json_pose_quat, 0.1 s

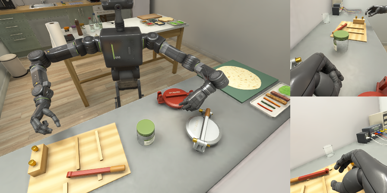R 600 -339 1078, 54 67 -50, 84 -46 29, 26, tips 15 26 124, 23 68 125, 6 68 125, -10 40 66, -21 39 59. L 530 292 1055, -38 -43 -82, -75 66 0, 0, tips 21 -44 80, 18 -48 125, 6 -44 74, -10 -40 66, -22 -38 60. Base. Camera 1010 30 1593, -73 10 -68, 14 99 -1
{"right": {"position": [0.600, -0.339, 1.078], "rotation": [0.135, -0.707, -0.501, -0.481], "gripper": 0.026, "thumb": [0.015, 0.026, 0.124], "index": [0.023, 0.068, 0.125], "middle": [0.006, 0.068, 0.125], "ring": [-0.010, 0.040, 0.066], "little": [-0.021, 0.039, 0.059]}, "left": {"position": [0.530, 0.292, 1.055], "rotation": [0.274, 0.391, -0.870, 0.124], "gripper": 0.000, "thumb": [0.021, -0.044, 0.080], "index": [0.018, -0.048, 0.125], "middle": [0.006, -0.044, 0.074], "ring": [-0.010, -0.040, 0.066], "little": [-0.022, -0.038, 0.060]}, "base": [0.000, 0.000, 0.000]}

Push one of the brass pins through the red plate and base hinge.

{"right": {"position": [0.615, -0.391, 1.079], "rotation": [0.155, -0.673, -0.492, -0.530], "gripper": 0.027, "ring": [-0.010, 0.041, 0.066], "little": [-0.021, 0.039, 0.060]}, "left": {"rotation": [0.274, 0.391, -0.870, 0.125], "thumb": [0.022, -0.045, 0.081]}}
